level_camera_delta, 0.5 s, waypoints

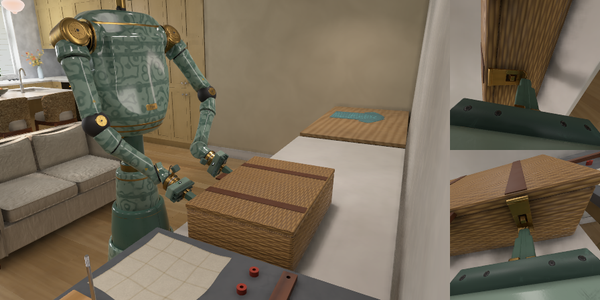R -98 539 1063, 80 40 -44, -48 -1 -88, 0. L 35 536 1310, 77 48 -42, -42 88 24, 0. Base. Camera 1405, 0 30 95, 100 1 0

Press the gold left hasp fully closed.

R500501499500500500500 L506503496496500494501 B500500500
